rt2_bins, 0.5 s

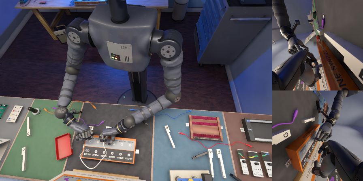R 537 -146 104, 76 28 -58, -33 95 2, 15, tips 17 25 106, 17 68 108, 6 43 74, -10 41 65, -21 39 59. L 523 -40 61, 88 -13 -45, 8 99 -13, 0, tips 16 -36 106, 19 -55 106, 7 -45 62, -10 -43 56, -22 -42 51. Base. Camera 541 228 944, -43 -18 -88, -26 96 -6

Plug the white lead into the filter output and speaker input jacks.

0 128 128 128 128 128 128 215 128 128 128 128 128 128 128 128 128 128 128 128 128 128 128 128 126 137 145 131 128 255 128 128 128 128 128 128 128 128 128 128 128 128 128 128 128 128 128 128
